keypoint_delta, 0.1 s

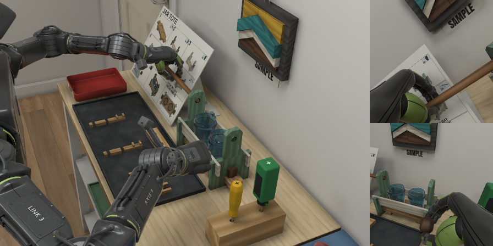R 25 750 902, -8 81 58, 89 -20 41, 23, tips 15 27 124, 23 67 125, 6 64 125, -10 43 56, -22 42 51. L -19 747 1337, 37 91 20, -81 42 -40, 10, tips 15 -33 124, 24 -58 125, 7 -59 125, -10 -43 56, -22 -41 51. Base. Camera 916, 1 57 82, 100 -2 0

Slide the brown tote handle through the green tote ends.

R500500500513497506486503494t502512497i499490497m500496498r500500500l500500500 L505499489509496506492504498t503480493i498510496m499508496r500500500l500500500 B500500500
